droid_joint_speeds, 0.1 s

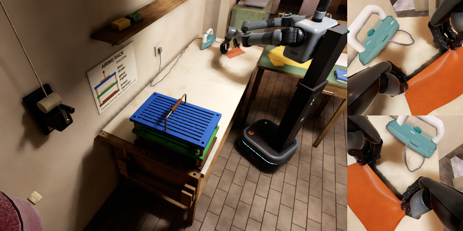R joints 70 25 -77 46 79 -58 25, 701 -113 880, -38 -3 -93, 90 21 -37, 0, tips 17 44 121, 24 56 124, 6 54 124, -13 50 121. L joints 64 21 -68 52 61 -65 46, 684 59 878, -38 -4 -93, -93 2 38, 0, tips 18 -55 120, 26 -69 124, 6 -64 124, -14 -62 121. Torso joints 732. Base. Camera -592 1613 1885, 59 -43 -69, -58 -81 0

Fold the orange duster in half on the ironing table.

[0.01, -0.03, 0.01, -0.07, 0.01, 0.00, -0.04, 1.00, 0.000, -0.021, 0.010, 0.000, 0.016, 0.009, 0.000, 0.000, 0.000, 0.000, 0.000, 0.000, 0.01, 0.00, 0.01, -0.04, 0.02, 0.00, -0.03, 1.00, -0.003, 0.027, 0.010, 0.006, -0.019, 0.007, 0.000, 0.000, 0.000, 0.000, 0.000, 0.000, 0.000, 0.000, 0.000, 0.00]
